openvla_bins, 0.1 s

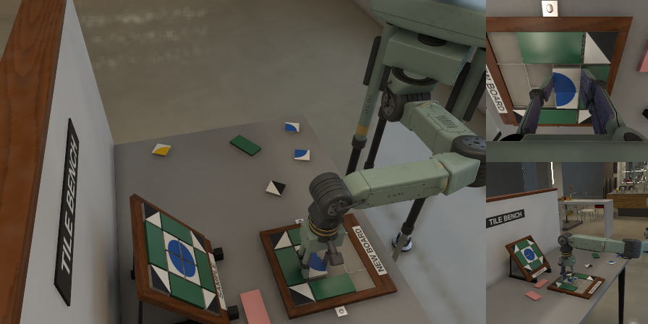R 173 244 962, 0 73 69, -97 17 -18, 47. Base. Camera 885, 0 -73 -69

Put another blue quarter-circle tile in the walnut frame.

128 129 129 128 128 128 88 128 128 128
